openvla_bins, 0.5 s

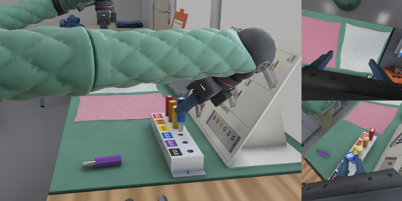R 76 18 772, -57 55 62, 59 -25 77, 20. L -170 -213 1248, 0 95 31, -10 -31 95, 110. Base. Camera 362, 0 -95 -31

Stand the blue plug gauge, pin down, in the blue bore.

128 131 129 130 130 129 0 128 128 128 128 128 128 255 128 128 128
